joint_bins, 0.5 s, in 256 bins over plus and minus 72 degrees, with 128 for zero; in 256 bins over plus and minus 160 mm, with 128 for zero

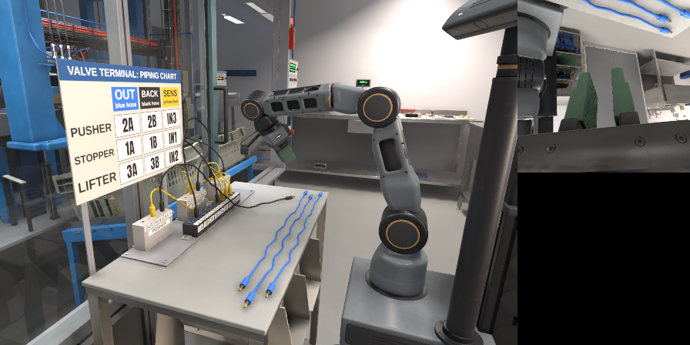R joints 4 10 88 -22 107 -43, 404 -92 197, -44 -32 -84, 60 -80 0, 19. Torso joints 297. Base. Camera 139 861 408, 34 -90 -26, -93 -36 1

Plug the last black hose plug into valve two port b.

133 155 125 99 116 117 51 128 128 128 128
